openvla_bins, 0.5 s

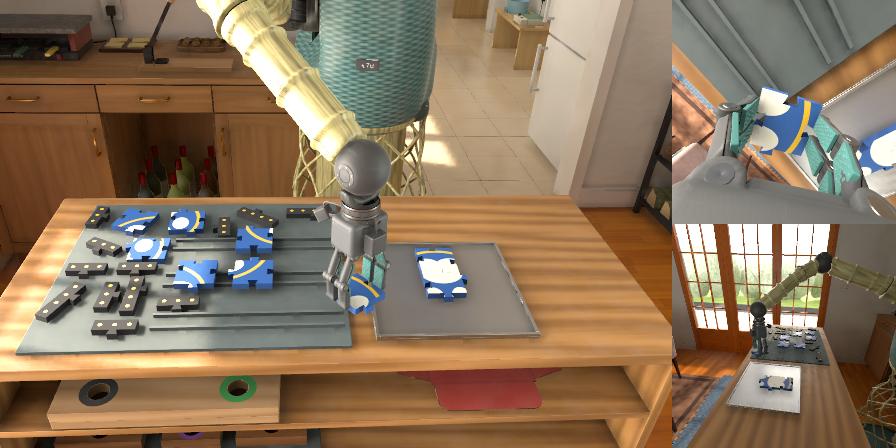R 36 108 1038, -2 85 53, 76 -33 56, 70. Base. Camera 725, 2 -84 -53

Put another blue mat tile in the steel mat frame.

153 126 131 126 191 168 149 128 128 128
